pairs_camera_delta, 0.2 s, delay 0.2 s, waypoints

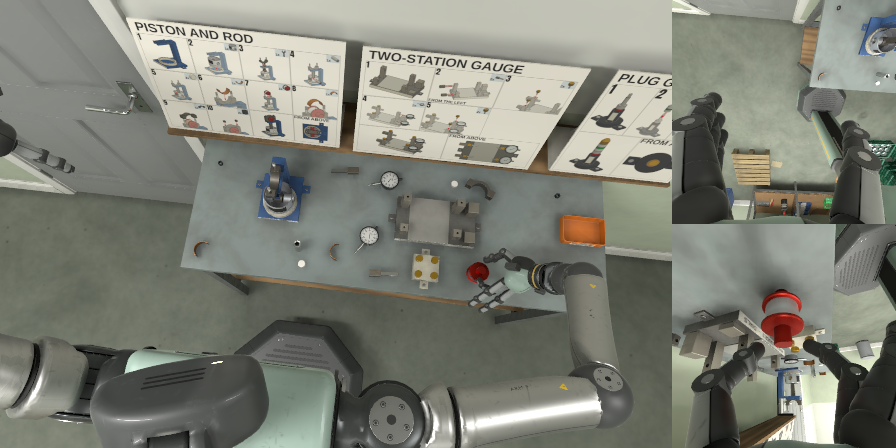R 400 125 1229, -54 0 84, -38 89 -24, 42, tips 0 -31 145, 23 102 129, 0 29 147, -23 103 129. L -580 -115 859, 0 27 96, 99 11 -3, 126, tips 0 76 145, 23 -74 147, 0 -74 147, -23 -74 147. Base. Camera 1307, 0 -27 -96

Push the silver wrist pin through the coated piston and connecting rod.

R: position x=+13 y=-8 z=-52 rotation rx=-0.4 ry=-0.2 rz=-0.5 grip=-1 thumb thumb_x=+0 thumb_y=+0 thumb_z=+0 index index_x=+0 index_y=+0 index_z=+0 middle middle_x=+0 middle_y=+0 middle_z=+0 ring ring_x=+0 ring_y=-1 ring_z=+0 | L: position x=-1 y=+0 z=+0 rotation rx=+0.1 ry=+0.1 rz=+0.0 | base forward=+0 left=-1 turn_left=+0.0
